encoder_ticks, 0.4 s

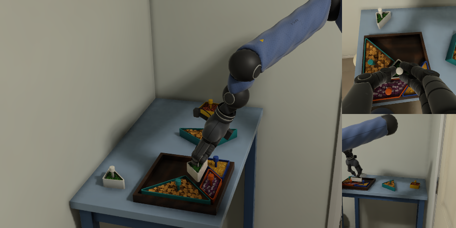R joints 119 47 -117 121 -69 -14 -103, 774 -264 110, 46 -5 -89, -9 -100 0, 5, tips 0 -17 176, 15 11 178, -15 11 177. Torso joints 568. Base. Camera 314 1020 931, 35 -83 -44, -93 -37 -4
3401,2579,712,3430,1260,1892,878,5,0,-17,176,15,11,178,-15,11,177,568,0,0,2048

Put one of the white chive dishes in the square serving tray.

3396,2588,713,3430,1273,1891,858,0,0,-6,171,15,2,174,-15,4,174,568,0,0,2048
